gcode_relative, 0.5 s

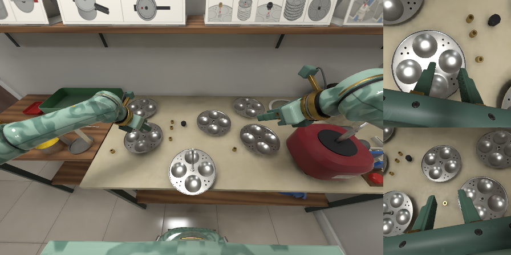R 471 -244 243, 56 31 -77, 49 -87 1, 38. L 526 219 109, 40 -18 -90, -40 -92 0, 39. Base. Camera 162 1 543, 64 1 -77, 1 -100 0

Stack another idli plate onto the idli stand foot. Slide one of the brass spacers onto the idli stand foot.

T1 G91 G1 X3.5 Y28.8 Z-112.1 A0.0 B0.1 C-0.5 S38.2
T2 G91 G1 X16.5 Y29.5 Z-30.6 A-0.4 B-1.6 C2.1 S39.5
